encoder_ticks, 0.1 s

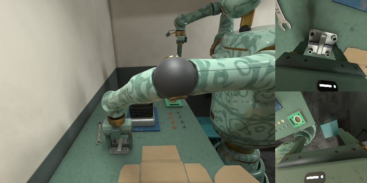R joints 31 142 -18 126 161 -85 35, 301 -411 297, 0 0 -100, 0 -100 0, 110. L joints 108 29 -127 77 -93 70 -59, 571 225 14, -1 0 -100, -99 -15 1, 80. Torso joints 281. Base. Camera 380 678 458, 20 -90 -38, -98 -19 -6
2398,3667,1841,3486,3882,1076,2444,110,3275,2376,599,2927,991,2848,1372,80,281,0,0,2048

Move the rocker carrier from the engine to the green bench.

2398,3667,1842,3486,3883,1075,2444,110,3273,2378,600,2928,992,2845,1373,69,280,0,0,2048
